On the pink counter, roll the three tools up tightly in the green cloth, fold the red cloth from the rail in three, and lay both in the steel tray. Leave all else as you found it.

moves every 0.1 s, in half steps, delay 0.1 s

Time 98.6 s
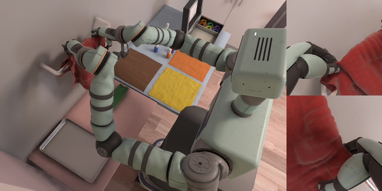C559 R471651398462591517417458537042t513511605i518565606m504567605e558659422 L456634364468591528568542440000t515450601i518439605m503443604e491665298

R491464502t500505500i500503500m500495500
R495460496t500505500m500495500
R501462490m500495500
R505472491t500505500m500495500
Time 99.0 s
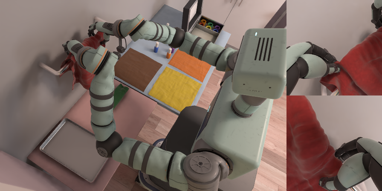C559 R469644398462591518417458537034t513517605i518568606m504560605e556654421 L456634364468591528568542440000t515450601i518439605m503443604e491665298

R505482495t500505500m500495500
Rt500505500m500495500
Rt500505500m500495500
Rt500505500m500495500
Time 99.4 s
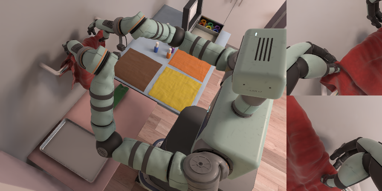C559 R470641398462591518417458537026t513523605i518568606m504554605e555652420 L456634364468591528568542440000t515450601i518439605m503443604e491665298

Rt500504500m500495500
Rt500505500m500495500
Rt500506500m500494500
Rt500507499m500493499
Rt500505499i500499500m500497499
